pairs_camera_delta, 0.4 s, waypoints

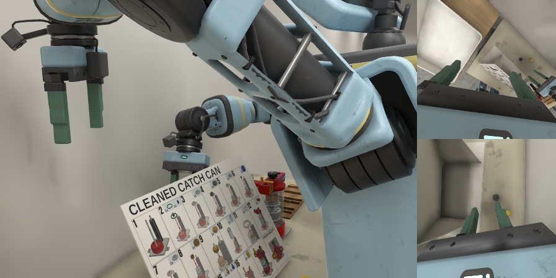R -68 154 935, -12 97 -22, -95 -5 31, 38. L -198 -18 578, 1 98 21, 10 -21 97, 110. Base. Camera 515, -2 -98 -21

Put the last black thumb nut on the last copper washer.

R: position x=-40 y=+120 z=-2 rotation rx=-5.6 ry=-12.9 rz=-1.5 | L: position x=+0 y=+0 z=+0 rotation rx=+0.0 ry=+0.0 rz=-0.1 | base forward=+0 left=+0 turn_left=+0.0
